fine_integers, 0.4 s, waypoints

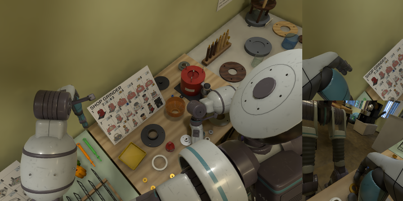R 291 6 3, -16 -15 -98, -71 70 1, 21, tips 24 29 133, 25 87 135, 8 54 93. L 517 480 509, 0 0 -100, -100 0 0, 119, tips 21 14 152, 30 -130 154, 6 -130 154. Base. Camera -4 361 1208, 51 -18 -85, -45 -89 -9
29076,569,274,11364,-27098,1114,2097,2390,2940,13343,2521,8717,13466,842,5439,9335,51736,47959,50925,22210,-22201,9,11900,2136,1350,15194,2991,-12959,15360,575,-13010,15448,0,0,0

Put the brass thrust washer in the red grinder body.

29053,578,249,11363,-27119,1121,1377,2390,3441,13343,2518,8211,13493,845,5418,9280,51726,47963,50919,22208,-22199,6,11900,2136,1350,15194,2992,-12958,15360,575,-13009,15449,8,4,2
